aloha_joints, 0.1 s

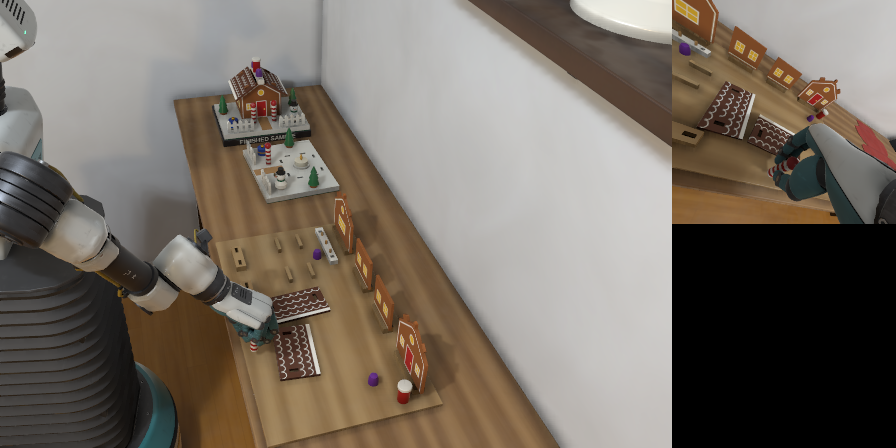R joints -30 137 127 18 -31 125, 516 -262 61, 0 0 -100, 100 -7 0, 6, tips 16 37 123, 23 58 125, 6 59 125, -9 41 58, -21 40 52. Torso joints 185. Base. Camera 551 -1100 955, 10 79 -60, 99 -11 3
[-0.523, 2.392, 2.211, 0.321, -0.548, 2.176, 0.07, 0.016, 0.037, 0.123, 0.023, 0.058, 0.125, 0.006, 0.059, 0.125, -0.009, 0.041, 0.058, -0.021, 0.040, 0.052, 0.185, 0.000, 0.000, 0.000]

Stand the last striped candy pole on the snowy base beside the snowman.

[-0.426, 2.388, 2.253, 0.449, -0.546, 2.054, 0.00, 0.016, 0.044, 0.121, 0.023, 0.055, 0.124, 0.005, 0.053, 0.123, -0.010, 0.042, 0.057, -0.021, 0.040, 0.052, 0.185, 0.000, 0.000, 0.000]
